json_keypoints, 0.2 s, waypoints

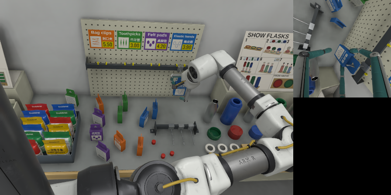R 553 -501 211, 53 -10 -84, 82 -18 54, 68, tips 0 -47 199, 34 17 200, -31 19 200. Base. Camera -147 -108 925, 66 -21 -72, -22 -97 9
{"arm": {"points": [489.6, -489.0, 311.9, 517.2, -492.9, 187.1, 589.6, -508.7, 234.7], "thumb": [0.0, -47.2, 199.3], "index": [33.7, 16.8, 199.6], "middle": [-31.3, 18.6, 199.5]}, "base": [0.0, 0.0, 0.000]}

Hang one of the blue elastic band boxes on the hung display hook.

{"arm": {"points": [537.2, -496.0, 311.8, 570.8, -501.4, 190.9, 631.8, -514.6, 231.3], "index": [28.2, 16.2, 199.2], "middle": [-24.4, 17.6, 198.5]}, "base": [0.1, 0.0, 0.000]}
